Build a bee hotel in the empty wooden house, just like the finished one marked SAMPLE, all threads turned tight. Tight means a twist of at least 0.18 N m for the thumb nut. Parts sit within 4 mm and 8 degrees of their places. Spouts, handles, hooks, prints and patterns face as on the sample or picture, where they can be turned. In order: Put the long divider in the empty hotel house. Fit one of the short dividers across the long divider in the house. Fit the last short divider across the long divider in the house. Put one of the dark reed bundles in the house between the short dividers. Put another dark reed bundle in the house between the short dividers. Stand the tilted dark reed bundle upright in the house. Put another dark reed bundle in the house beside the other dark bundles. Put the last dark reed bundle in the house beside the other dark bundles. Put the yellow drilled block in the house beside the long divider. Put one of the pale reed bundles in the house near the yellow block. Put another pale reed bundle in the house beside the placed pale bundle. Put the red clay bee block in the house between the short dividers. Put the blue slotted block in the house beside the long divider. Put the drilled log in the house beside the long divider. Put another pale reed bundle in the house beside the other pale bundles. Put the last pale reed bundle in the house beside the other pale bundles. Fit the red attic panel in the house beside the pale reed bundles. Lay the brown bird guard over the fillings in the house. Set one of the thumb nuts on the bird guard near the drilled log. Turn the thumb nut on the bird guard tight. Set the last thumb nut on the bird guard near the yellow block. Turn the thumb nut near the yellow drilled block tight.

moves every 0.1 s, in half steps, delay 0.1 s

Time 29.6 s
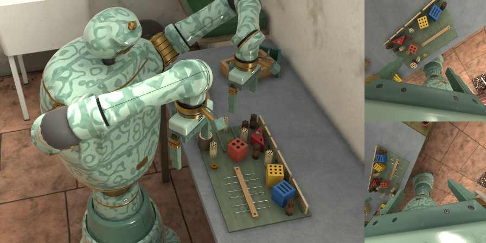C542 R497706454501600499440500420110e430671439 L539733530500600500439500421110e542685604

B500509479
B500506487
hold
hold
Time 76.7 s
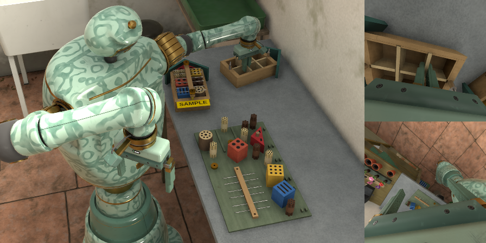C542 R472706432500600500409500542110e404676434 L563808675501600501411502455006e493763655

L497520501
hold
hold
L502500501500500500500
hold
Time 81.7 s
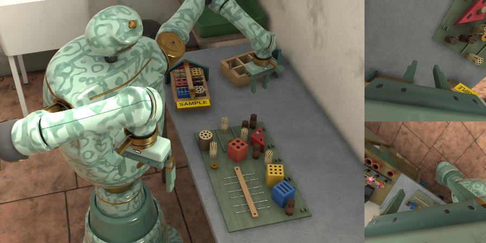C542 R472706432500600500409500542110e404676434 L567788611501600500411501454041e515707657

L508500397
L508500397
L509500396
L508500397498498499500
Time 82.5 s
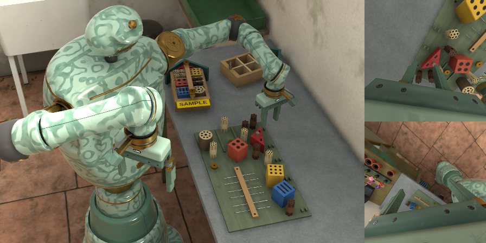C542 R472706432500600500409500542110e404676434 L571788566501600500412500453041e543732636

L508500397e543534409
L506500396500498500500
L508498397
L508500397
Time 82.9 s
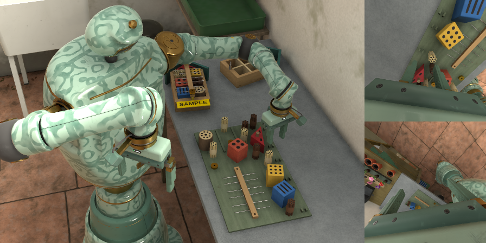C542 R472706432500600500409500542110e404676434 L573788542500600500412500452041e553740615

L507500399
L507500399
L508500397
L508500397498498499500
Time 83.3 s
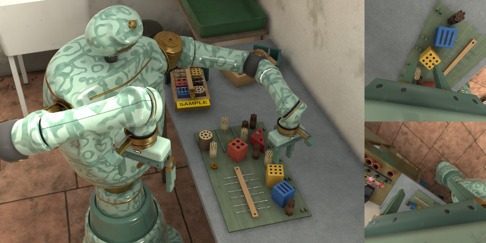C542 R472706432500600500409500542110e404676434 L574788520500600501412500452041e557742592

L507502399
L509506403
L507512409
L507522428
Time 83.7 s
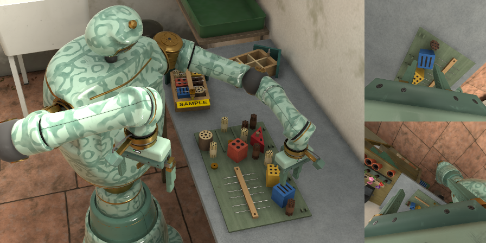C542 R472706432500600500409500542110e404676434 L576789497500600501413500451041e554742569

L505530448
L503532473
L502528489
L503518499
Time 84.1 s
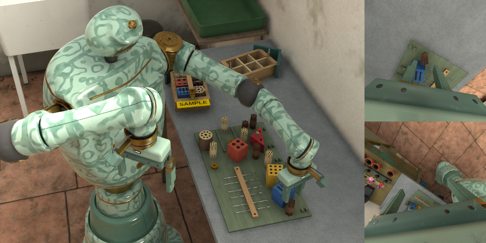C542 R472706432500600500409500542110e404676434 L576795488500600501413500451041e549743555

hold
hold
hold
hold
L501506503498498499500
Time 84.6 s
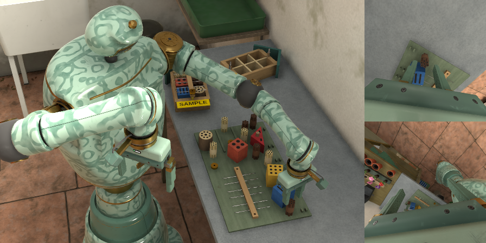C542 R472706432500600500409500542110e404676434 L577797487500600500413500451041e548744554

L501512503498496499500
L501520503500496500500
L501526503
L500522500
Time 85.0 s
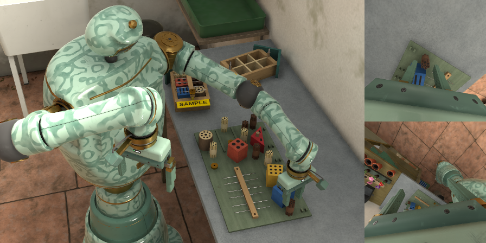C542 R472706432500600500409500542110e404676434 L577800488501600500414500449041e548745555

L500514500
L499508502
hold
hold
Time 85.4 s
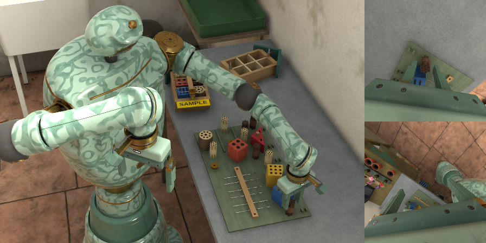C542 R472706432500600500409500542110e404676434 L577803488500600500414500449041e547747554

L500498500500500500479
hold
hold
hold
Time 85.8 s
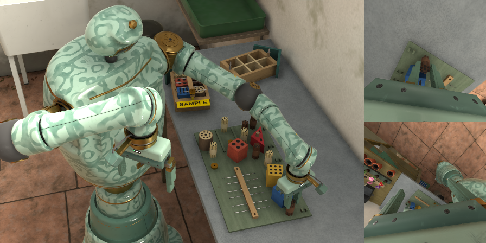C542 R472706432500600500409500542110e404676434 L577803488500600500414500449024e547747554

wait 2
L499486502
L499470502
L500446500
L500428500
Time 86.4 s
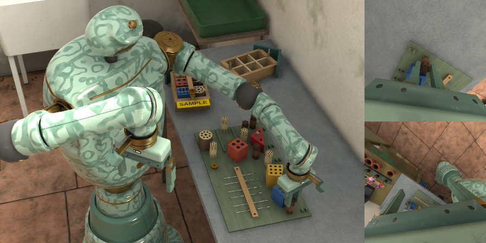C542 R472706432500600500409500542110e404676434 L577800488501600500414500449024e548746555

L496416502
L496414509
L497420537
L495434569499502502500
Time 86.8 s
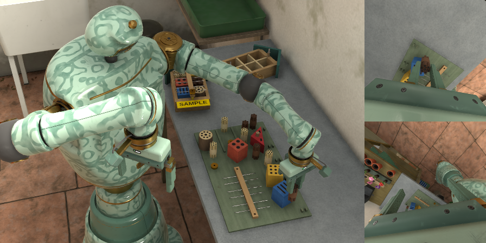C542 R472706432500600500409500542110e404676434 L577783489501600499414500449024e551738556

L493458594501504503500
L493480605502506501500
L492494610502506501500
L492500610503506502500
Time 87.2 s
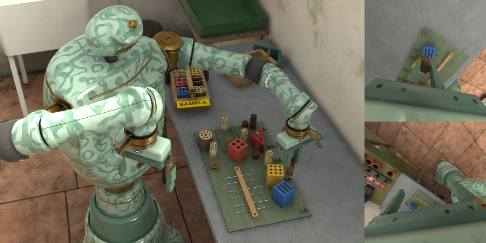C542 R472706432500600500409500542110e404676434 L576773507501600499412501452024e557734576

L492500610502506504500
L491502612501506503500
L491502612502506501500e483502606
L492500610502506501500
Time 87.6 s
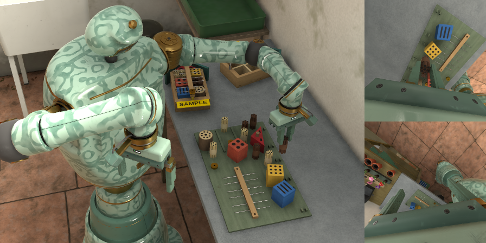C542 R472706432500600500409500542110e404676434 L575773531501600499410500456024e557734600

L492500610502504501500
L491500612502504501500
L491502612502506501500
L492500610502506501500
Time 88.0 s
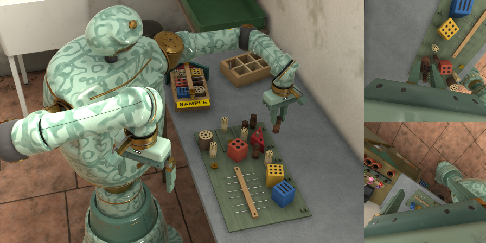C542 R472706432500600500409500542110e404676434 L573773555501600499409501459024e551732623

L492500610502506501500
L492500610501506503500
L492500610499504502500
L493498608500504500500
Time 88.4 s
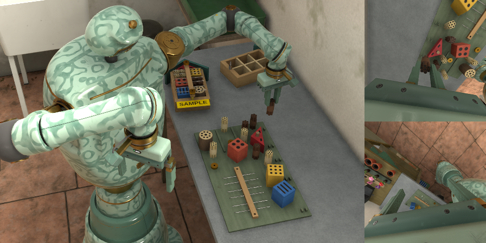C542 R472706432500600500409500542110e404676434 L572773579500600500407500464024e537723643

L493498608501506498500
L493498608500506500500
L492498607502506501500
L490500609502506501500e431480531
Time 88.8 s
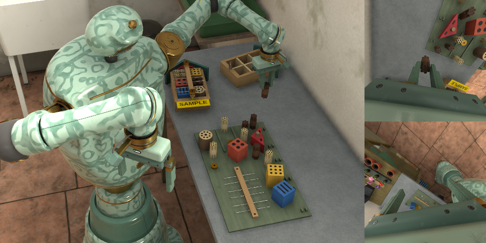C542 R472706432500600500409500542110e404676434 L570773603501600499405501467024e520712656

L492500610e435490526
L493498608500504500500
L492498607501506498500
L493498605503506499500
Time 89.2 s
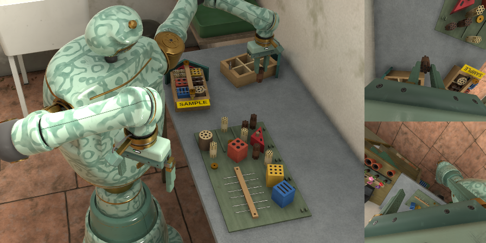C542 R472706432500600500409500542110e404676434 L569773627500600499404500471024e505709661

L493500608502506501500e463508512
L493500608502506501500e469516511
L493502608501506498500
L493504605501506498500
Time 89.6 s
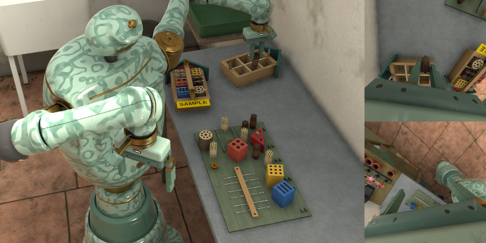C542 R472706432500600500409500542110e404676434 L567773651500600499403500475024e496710664

L493512594503506499500
L495522580502504501500
L496536560
L500544540503502499500
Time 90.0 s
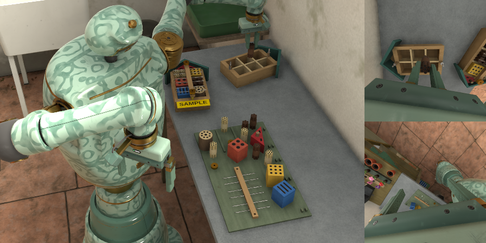C542 R472706432500600500409500542110e404676434 L566776672501600499402500479024e494714665

L501540520e502524501
L501530506e502520501
L500516500
hold
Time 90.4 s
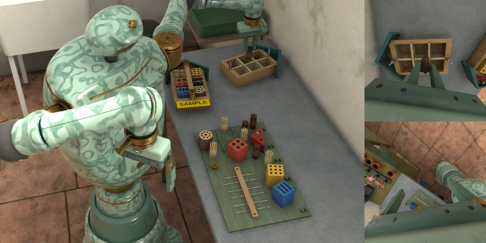C542 R472706432500600500409500542110e404676434 L566785677501600500402501480024e495719666

hold
hold
hold
L502506501
L503514499498498499500
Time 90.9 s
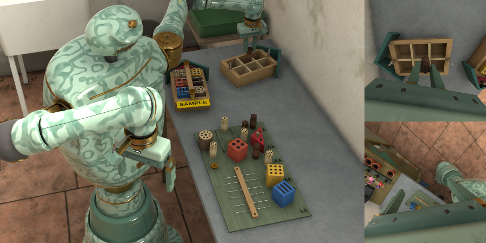C542 R472706432500600500409500542110e404676434 L566785677501600500402501480024e495719666

L503518499
L500520500
L500522500
L500522500
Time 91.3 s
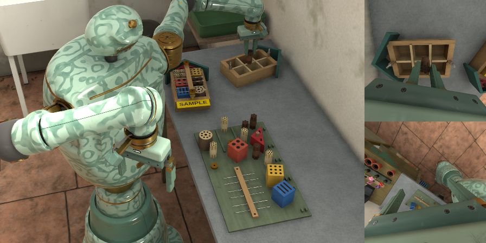C542 R472706432500600500409500542110e404676434 L567789677501600500402501479024e495720665

L500526500
L500532500
L499544502
L498556506
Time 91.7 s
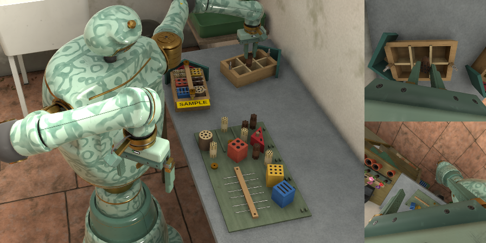C542 R471706431500600500409500542110e404675434 L567793676502600500402502479025e496722665

L496560517502500504500
L497550512
L499516502
hold
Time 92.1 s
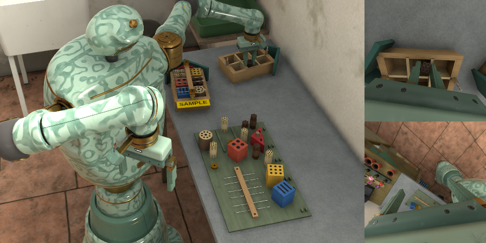C542 R473705433500600500409500542110e404676434 L567803678501600500402501479024e498725665

hold
L500500500
L499500502499500502510
L498498499500500500507
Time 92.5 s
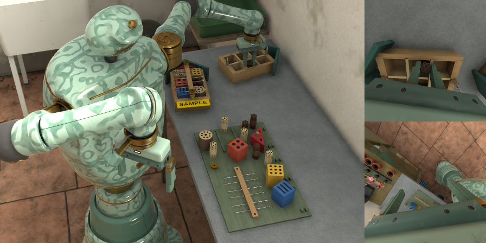C542 R472706432500600500409500542110e404676434 L567803677501600500402501479024e498725665

L498498499
hold
hold
hold
